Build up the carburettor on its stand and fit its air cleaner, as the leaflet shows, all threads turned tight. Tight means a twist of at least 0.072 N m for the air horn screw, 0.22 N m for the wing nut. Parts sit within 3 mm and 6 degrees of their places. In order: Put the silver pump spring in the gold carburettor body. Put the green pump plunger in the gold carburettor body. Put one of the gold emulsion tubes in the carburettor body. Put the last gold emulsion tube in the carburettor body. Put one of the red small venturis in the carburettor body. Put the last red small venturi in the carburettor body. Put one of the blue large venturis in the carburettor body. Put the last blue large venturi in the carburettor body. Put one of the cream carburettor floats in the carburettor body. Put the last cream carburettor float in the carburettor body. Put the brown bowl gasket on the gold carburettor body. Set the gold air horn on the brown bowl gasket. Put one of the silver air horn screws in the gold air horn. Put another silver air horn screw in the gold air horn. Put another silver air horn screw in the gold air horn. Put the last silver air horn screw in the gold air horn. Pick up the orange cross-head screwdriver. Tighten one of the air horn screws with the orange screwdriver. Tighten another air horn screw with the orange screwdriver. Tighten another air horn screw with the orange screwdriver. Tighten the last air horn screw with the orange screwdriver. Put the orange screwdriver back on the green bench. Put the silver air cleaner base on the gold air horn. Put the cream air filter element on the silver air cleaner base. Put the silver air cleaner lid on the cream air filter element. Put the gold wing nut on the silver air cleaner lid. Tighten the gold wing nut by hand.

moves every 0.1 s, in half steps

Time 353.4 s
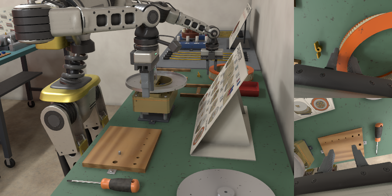C521 R496582475500600500476500403046e434525439 L581629666500600500597500476024e514546659

L500500500500500500496
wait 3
L500480500
L498460499
L495446496
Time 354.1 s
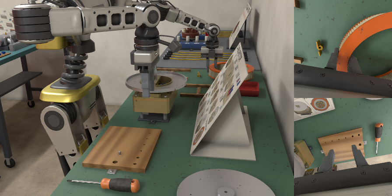C521 R496582475500600500476500403046e434525439 L580625666500600500597500476024e514543661

L487442487
L467448465
L448454444
L440456435
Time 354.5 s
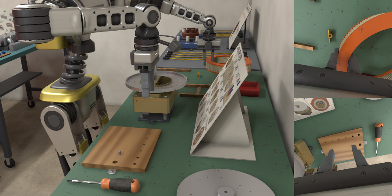C521 R496582475500600500476500403046e434525439 L573613659500600501597500476024e507534671

L435454431
L435456431
L435456431
L435454431e480482515
